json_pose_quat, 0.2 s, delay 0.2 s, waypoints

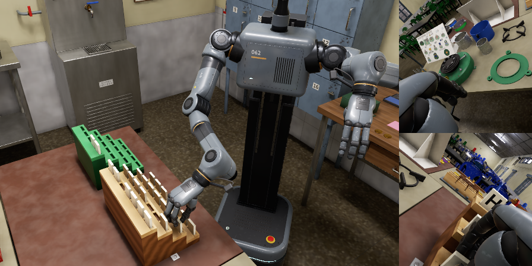R 733 -162 115, 21 -16 -96, 76 -59 27, 11, tips 17 32 123, 25 60 125, 6 60 125, -13 41 66. L 519 277 380, 0 0 -100, -100 0 0, 96, tips 17 13 122, 29 -106 123, 6 -107 125, -18 -107 121. Camera 1431 130 954, -79 -26 -56, -32 95 1
{"right": {"position": [0.733, -0.162, 0.115], "rotation": [0.121, 0.889, 0.438, 0.058], "gripper": 0.011, "thumb": [0.017, 0.032, 0.123], "index": [0.025, 0.060, 0.125], "middle": [0.006, 0.060, 0.125], "ring": [-0.013, 0.041, 0.066]}, "left": {"position": [0.519, 0.277, 0.380], "rotation": [0.000, 0.707, -0.707, 0.000], "gripper": 0.096, "thumb": [0.017, 0.013, 0.122], "index": [0.029, -0.106, 0.123], "middle": [0.006, -0.107, 0.125], "ring": [-0.018, -0.107, 0.121]}}

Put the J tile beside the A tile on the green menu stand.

{"right": {"position": [0.733, -0.162, 0.110], "rotation": [0.121, 0.889, 0.438, 0.059], "gripper": 0.000, "thumb": [0.017, 0.036, 0.123], "index": [0.024, 0.053, 0.125], "middle": [0.006, 0.054, 0.125]}, "left": {"rotation": [0.000, 0.708, -0.706, 0.000]}}
